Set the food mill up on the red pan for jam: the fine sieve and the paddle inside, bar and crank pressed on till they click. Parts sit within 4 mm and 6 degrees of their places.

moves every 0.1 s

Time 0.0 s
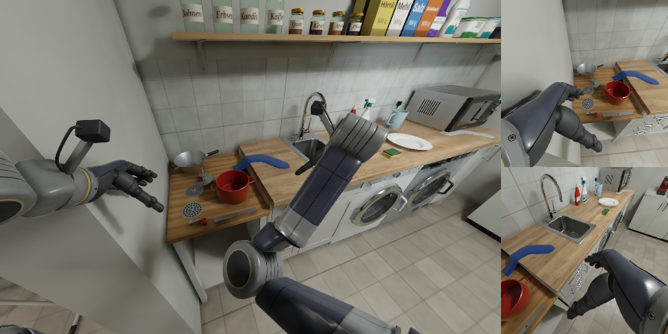C536 R547576354463584540582509556096t515488623i521606624m504606625r487607622l472604602e501587286 L443569320546583531553502415096t515512623i521394624m504394625r487393622l472396602e376575260

R501500499 L501499499
B501498501
B505493504
B510487509
R504500500 B516480514
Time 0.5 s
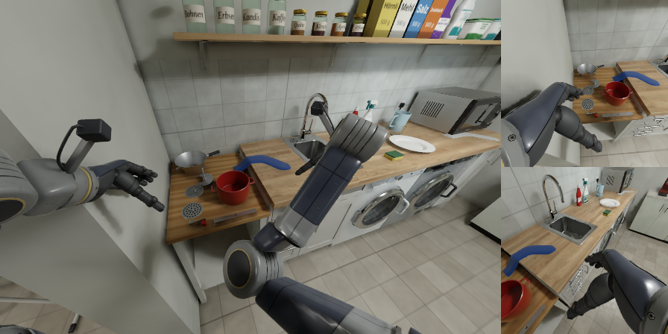C536 R547576354463584541582509556096t515488623i521606624m504606625r487607622l472604602e502587286 L444569321547583531553502415096t515512623i521394624m504394625r487393622l472396602e376574261

B521474518
B525468522
B529463526
B533459529
B536455532
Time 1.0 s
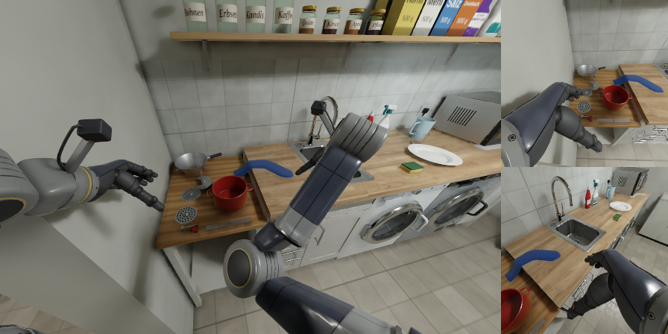C536 R547576354463584540582509556096t515488623i521606624m504606625r487607622l472604602e500587285 L444568321546583531553502415096t515512623i521394624m504394625r487393622l472396602e374574261

L501500499 B539451534
B542448536
B543447537
B544446538
B545445539
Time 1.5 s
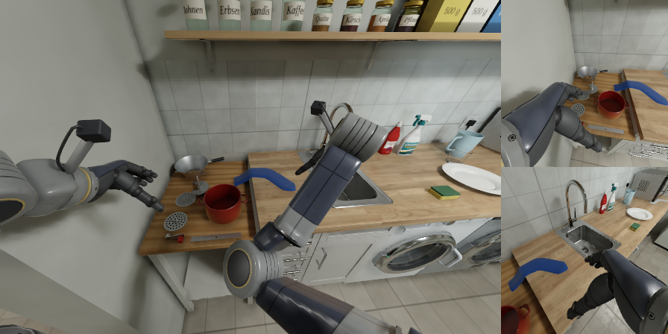C536 R547576354463584540582509556096t515488623i521606624m504606625r487607622l472604602e501587286 L443569320546583531553502415096t515512623i521394624m504394625r487393622l472396602e376575260

B545446539
B543447538
B541449536
B539451534
B537454532
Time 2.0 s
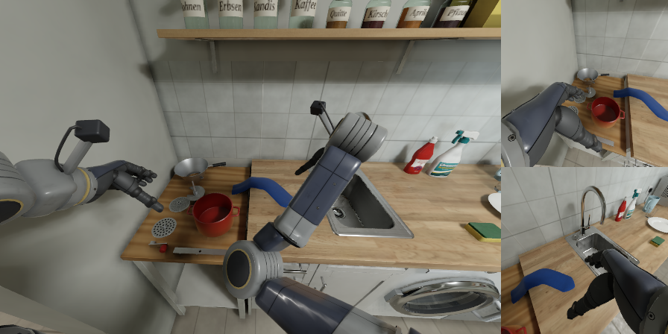C536 R547576354463584540582509556096t515488623i521606624m504606625r487607622l472604602e499587284 L443569320546583531553502415096t515512623i521394624m504394625r487393622l472396602e373575259

B533458529
B529463526
B525468522
B521474519
B516480514
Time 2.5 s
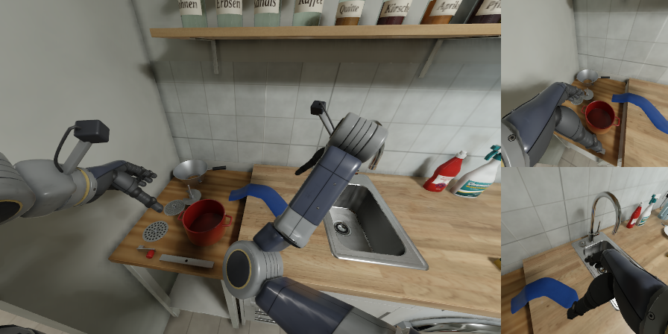C536 R547576353463584540582509556096t515488623i521606624m504606625r487607622l472604602e500587285 L443569320546583531553502415096t515512623i521394624m504394625r487393622l472396602e374575259

B511486510
B505493505
hold
hold
hold
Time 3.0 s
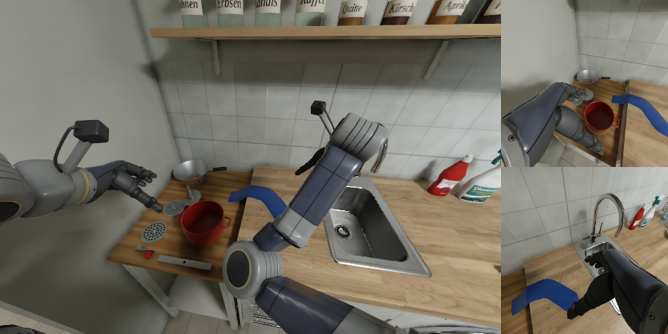C536 R547576353463584540582509556096t515488623i521606624m504606625r487607622l472604602e501587286 L443569320546583531553502415096t515512623i521394624m504394625r487393622l472396602e376575260

hold
hold
hold
hold
hold
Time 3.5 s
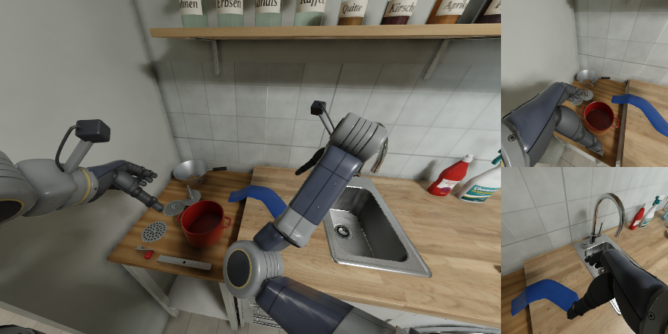C536 R547576354463584540582509556096t515488623i521606624m504606625r487607622l472604602e501587286 L443569320546583531553502415096t515512623i521394624m504394625r487393622l472396602e376575260

hold
hold
L499505507501501502500t500492501i500508501m500508500r500509500l500506503
L497511515503502504500t500489501i500512501m500512500r500512500l500509505
L494518524504503505500t500488501i500513501m500512500r500512500
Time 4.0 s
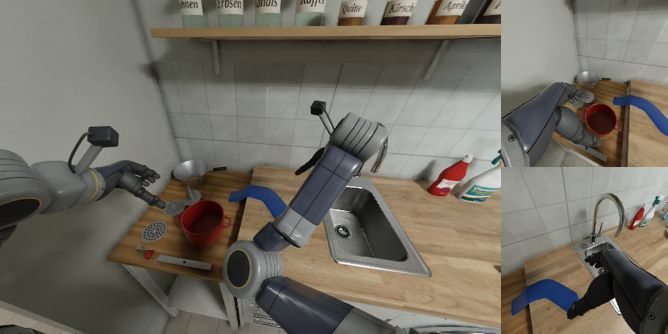C536 R547576354463584540582509556096t515488623i521606624m504606625r487607622l472604602e501587286 L442572325544584532551506414085t515503624i521404626m504403625r487403622l472402606e376578260

L491524531505504507500t500488500i500511500m500512500r500512500l501506503
L489527536506504508500t500488500i500511500m500512500r500512500l501508503e506526494
L488528538507504509500t500487500i500511500m500512500r500512500l501510502e506524493
L488529538507504509500t500487500i500511500m500512500r500512500l500510501e508524496
L489529538507504509500t500489500i500511500m500512500r500512500l500512500e508523498
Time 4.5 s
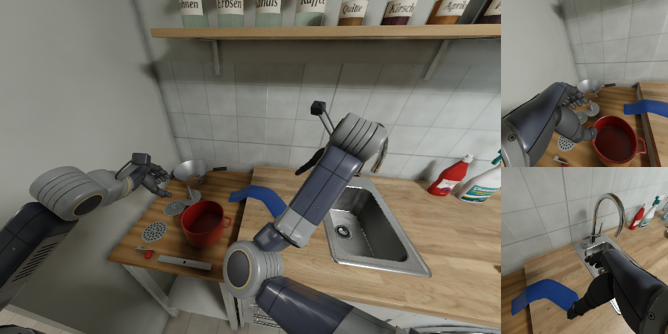C536 R547576354463584540582509556096t515488623i521606624m504606625r487607622l472604602e501587286 L435588346534586538542522412050t515485624i521421626m504420625r488420622l473416609e380591257

L489529538507504509500t500490500i500512500m500512500r500512500l500512500e509520500
L488529539507504509500t500491500i500506500m500505500r500505500l500512500e509518501
L488529539507504509500t500498500i500506500m500505500r500505500l500505500e509516503
L488529538507505510500t500497500m500503500r500503500l500504500e508514505
L488529538507505510500t500497499i500504499m500502499e508512507
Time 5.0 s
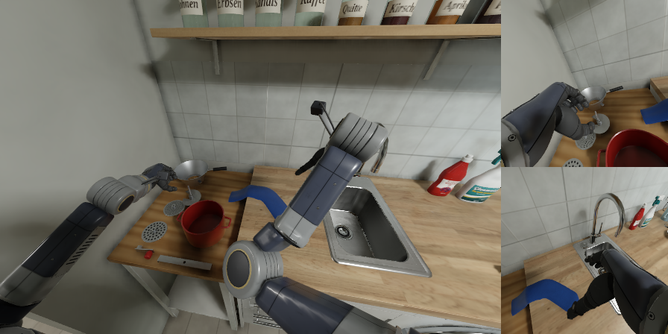C536 R547576354463584540582509556096t515488623i521606624m504606625r487607622l472604602e501587286 L428604367523586545529538412031t515477624i521432626m504431625r488431622l473428609e384600259

L488529539507504509500t501481495i500510497m500505498e508510510
L488528539508504509500t500496499i500502499m500501499e508507512
L488529539507504509500t501487496i500507498m500504499
L488529539507504509500t499509503i500494502m500499502
L488529539507504508500m500499501
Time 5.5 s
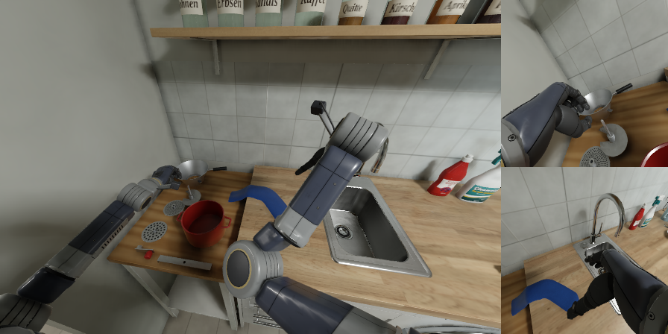C536 R547576353463584540582509556096t515488623i521606624m504606625r487607622l472604602e501587286 L421620389513583554514552416018t515468623i521436624m504433625r488432622l473430609e388603266

L487528538507504508500m500498501
L487528538507504509500i500498500
L488527537507504509500
L489525535507504508500
L490519528506503506500
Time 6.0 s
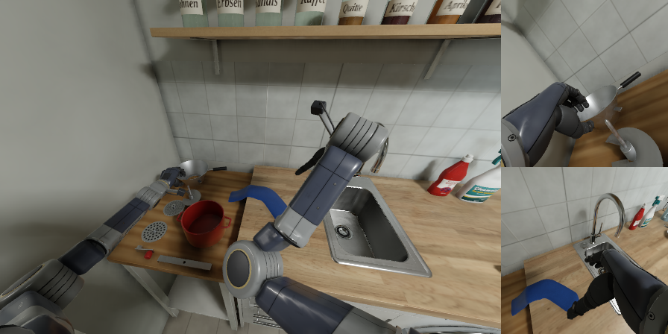C536 R547576353463584540582509556096t515488623i521606624m504606625r487607622l472604602e501587286 L414636409505578562498562422028t514474625i521432625m504432625r488432622l473430609e395601280

L493513520504502504500
L496505510
hold
hold
hold
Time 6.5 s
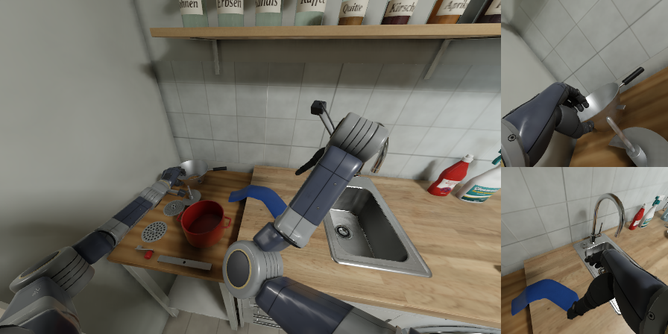C536 R547576353463584540582509556096t515488623i521606624m504606625r487607622l472604602e501587286 L412638413504577564496564423028t514474625i521432625m504432625r488432622l473430609e398599285

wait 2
L502498499
L503498498
hold
L501498498
hold
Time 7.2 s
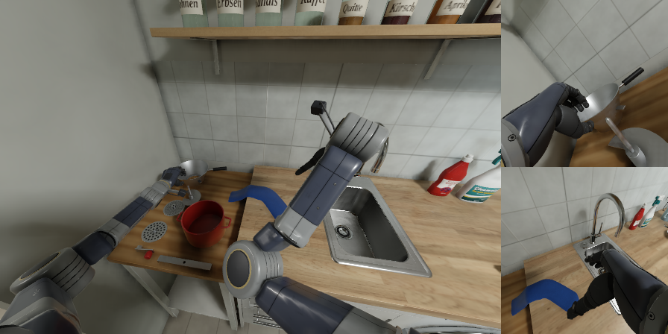C536 R547576353463584540582509556096t515488623i521606624m504606625r487607622l472604602e501587286 L413638413504577564496564423028t514474625i521432625m504432625r488432622l473430609e398600285

hold
L501506503t501493499i500504500m500505500r500505500l500505500
L501513508
L502516509t500494500i500504500m500505500r500505500l500505500
L502515508501500501500t500496500i500504500m500505500r500505500l500505500
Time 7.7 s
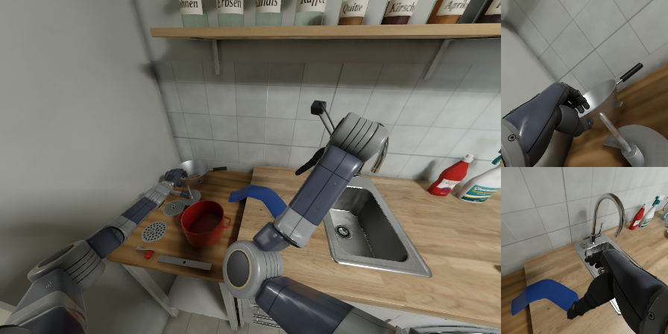C536 R547576353463584540582509556096t515488623i521606624m504606625r487607622l472604602e501587286 L413643416504577564496564423017t515468624i521436625m504437625r488436622l473434609e402599289

L502512506t500497500i500504500m500505500r500505500l500505500
L501508504t500496500i500504500m500505500r500505500l500505500
L501503502500500500500t500496500i500505500m500505500r500505500l500505500
Lt500496500i500504500m500505500r500505500l501500500
Lt500496500i500505500m500505500r500505500l500499500
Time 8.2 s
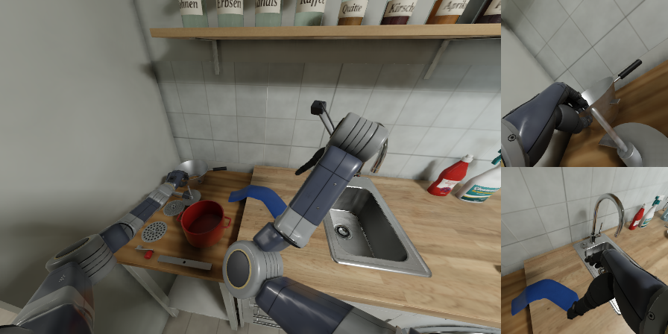C536 R547576353463584540582509556096t515488623i521606624m504606625r487607622l472604602e501587286 L413647419504576565495565424005t515463624i521443625m504445625r487444622l473439609e406600293

Lt500495500i500505500m500505500r500501500
Lt500501500i500505500
Lt500499500i500504500m500501500r500502499
L500499498t502482492i499508496m500504497r501505498l500502500
L500491497t505464481i499516491m501509494r501506497
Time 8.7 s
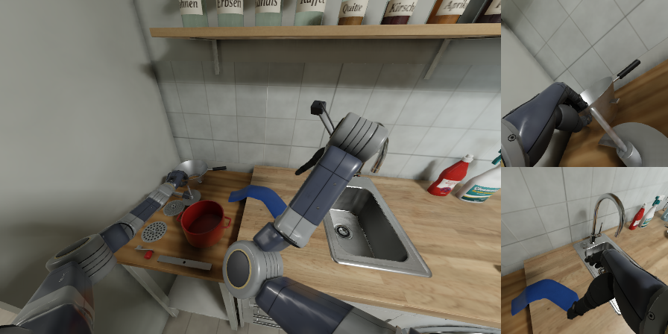C536 R547576353463584540582509556096t515488623i521606624m504606625r487607622l472604602e501587286 L413647419504576564495564424000t515461624i521448625m504449625r487444622l473438610e406599293

L500479497500501500500t507454470i498522486m501513492r501508497l500504499
L501463499501505499500t506457471m501512493
L500453497502510499500t505458472i495523487l500504499
L501449490503513499500t505460474i497526486l501503499
L505451482503515499500i498528485
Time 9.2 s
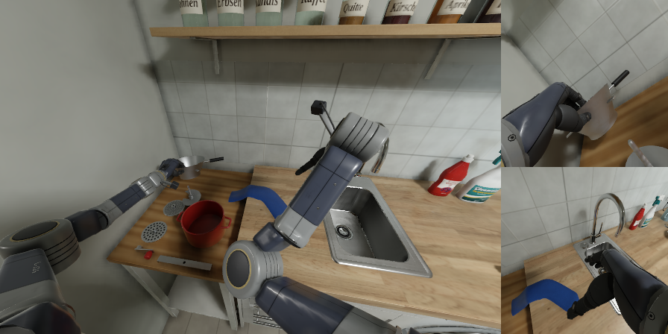C536 R547576353463584540582509556096t515488623i521606624m504606625r487607622l472604602e501587285 L413626416514575565484566427000t516457623i520445625m502450624r488448621l473442608e396583292

L509462469503515499500l500501500
L511473458503514498500
L513483451503513498500
L514489450503513499500
L515493450504512499500
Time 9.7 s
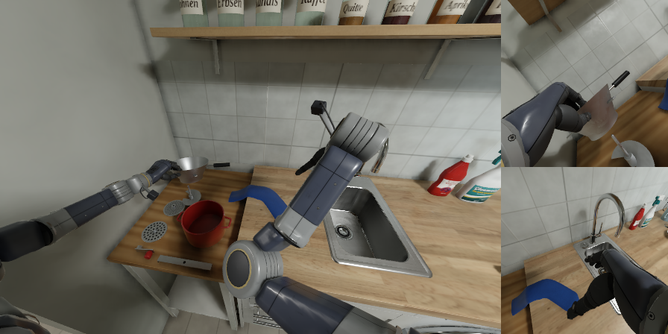C536 R547576353463584540582509556096t515488623i521606624m504606625r487607622l472604602e501587286 L420616393531572562467569435000t516457623i520445625m502450624r488448621l473442609e382572276

L516494450504512498500
L516494449503512498500t504461475l501502500
L515494449503511499500
L514494450503511499500
L515493450503512498500e494494473
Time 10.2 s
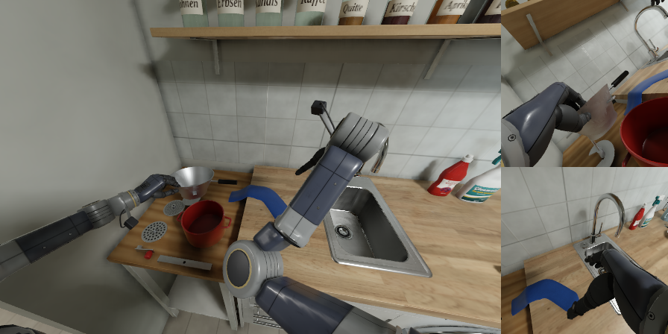C536 R547576353463584540582509556096t515488623i521606624m504606625r487607622l472604602e501587286 L428614366544570556456572446000t516457623i520445625m502450624r488448621l473443609e375570257

L515494450503512498500e495492473
L515495451503511498500
L514500455503511498500i499528484r500503499l500502499
L512504462504512498500
L507512477503509499500
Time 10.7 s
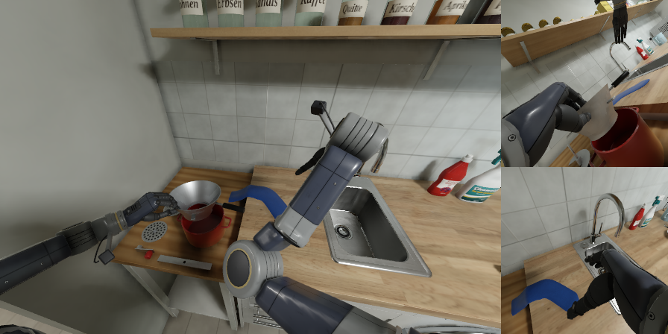C536 R547576354463584540582509556096t515488623i521606624m504606625r487607622l472604602e501587286 L435616343556567549448574458000t516457623i520445625m502450624r487448621l473443609e373567244

L503516492502506499500
L502511500502504499500
L502503500t503461475m503511493
hold
hold
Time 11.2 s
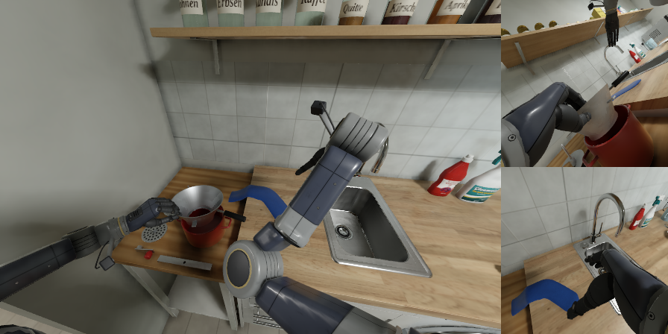C536 R547576353463584540582509556096t515488623i521606624m504606625r487607622l472604602e501587286 L435620342558566547446575462000t516457623i520445625m505450624r487448621l473443609e373570245

Lt502461476m500510495
hold
L502499498502499498500
L505501496504496498500m503511494
L508503492506494499500
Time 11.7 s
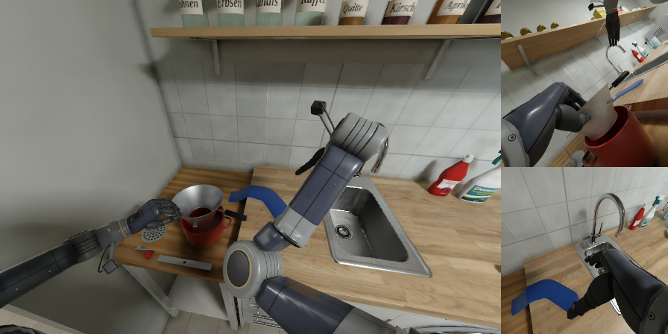C536 R547576353463584540582509556096t515488623i521606624m504606625r487607622l472604602e502587286 L436620342558565550448576462000t516457623i520445625m502450624r487448621l473443609e374572243

L511505489509492500500
L512506489509491499500
L510504491508493499500
L506506495505496499500
L503512498
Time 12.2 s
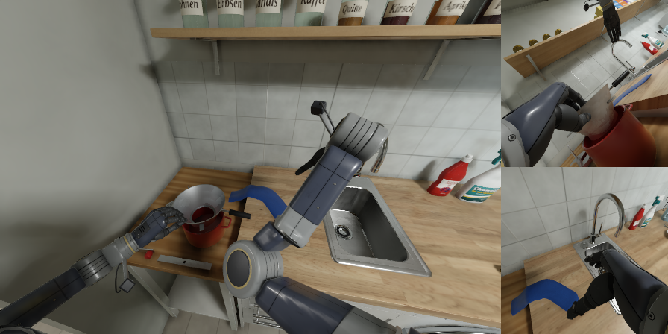C536 R547576354463584540582509556096t515488623i521606624m504606625r487607622l472604602e501587286 L440625339550557565452581465000t516458623i520445625m502450624r487448621l473443609e377586232

L502518499
L502520498501500500500
L501517498t502462476i499529484m503512493r501503499l500503499
L500512498
L501507498
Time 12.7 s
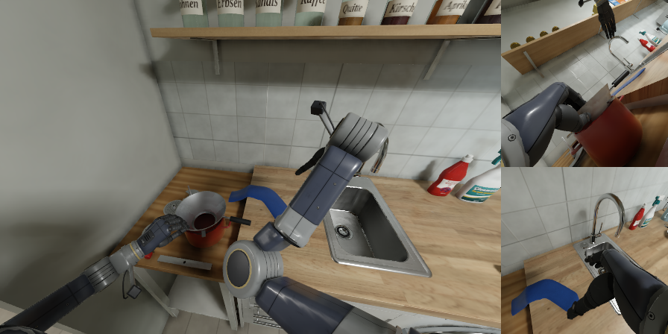C536 R547576354463584540582509556096t515488623i521606624m504606625r487607622l472604602e501587286 L440634338550558565452581465000t516458623i520445625m505450624r487448621l472443609e379592232

Lt501462476m500509495
hold
L501498499
Lm501510494
Lt499479490i500515493m501505497r500501500l500502500
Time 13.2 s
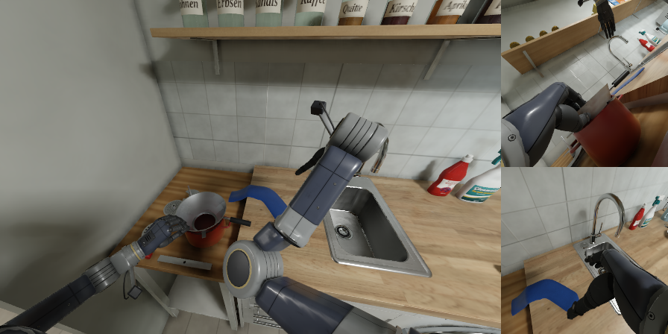C536 R547576354463584540582509556096t515488623i521606624m504606625r487607622l472604602e501587286 L440635338550558565452580465000t515458623i520445625m502451624r487448621l472443609e379593233

Lt501500500i500501500m501500500r500500501l501500500
L500497498t500501500i500499500m501498500r500498500l500498500
Lt500502500i499497500m500497500r500497499l500497500
L499495497500500500500t500502500i499497500m500496500r500496499
L497490496t499507500i500492500m500489500r500491500l499492500
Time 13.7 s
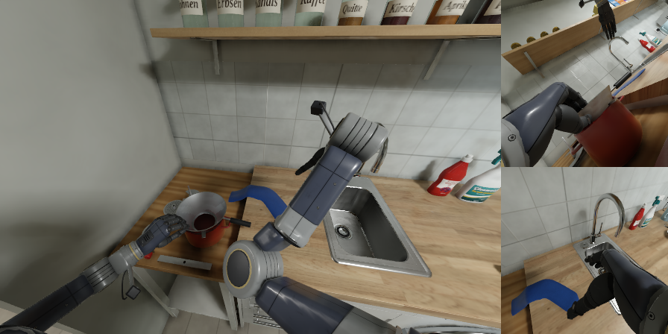C536 R547576354463584540582509556096t515488623i521606624m504606625r487607622l472604602e501587286 L440633338550557565452581465003t516462624i520441625m503447625r487445621l472440609e379592232

L495481496t499516500i500487500m501485500r500489500l499488500
L496471496t499516500i501490500m501486501r500490500l500490500
L499469497t500509501r500491500l501494500
L500474498
L501483499
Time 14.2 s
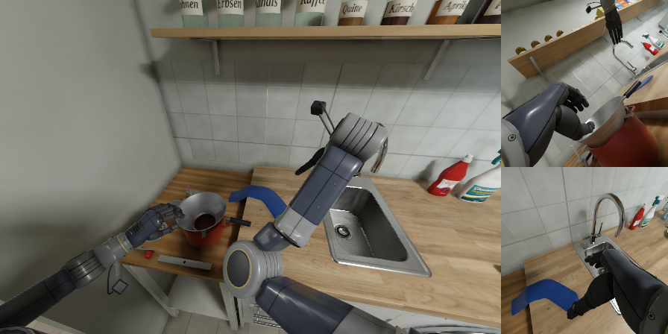C536 R547576354463584540582509556096t515488623i521606624m504606625r487607622l472604602e501587286 L438619337550558565452581465031t515477625i521430626m504431625r487431621l473429609e376583229

L501492499t500499500
hold
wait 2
Lt500501500i500498500m500500499
Lt499508502i499490502m500508494r500505498l500501500
L501499499t499521502i497477502m501519478r501521485l503513496
